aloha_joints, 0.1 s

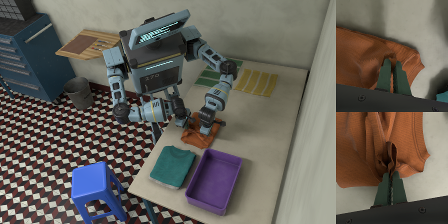R joints 100 12 -86 93 -99 82 -143, 444 43 856, -8 18 -98, 67 -71 -19, 4. L joints 112 21 -99 74 -85 89 97, 547 137 856, -19 9 -98, 68 -71 -19, 7. Torso joints 414. Base. Camera 1528 -252 2118, -70 13 -70, 31 94 -13
[1.956, 0.364, -1.734, 1.289, -1.480, 1.556, 1.687, 0.06, 1.753, 0.215, -1.503, 1.631, -1.719, 1.427, -2.494, 0.04, 0.414, 0.000, 0.000, 0.000]

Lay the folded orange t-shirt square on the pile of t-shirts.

[1.933, 0.318, -1.741, 1.220, -1.489, 1.546, 1.666, 0.06, 1.736, 0.230, -1.510, 1.606, -1.727, 1.407, -2.534, 0.06, 0.414, 0.000, 0.000, 0.000]
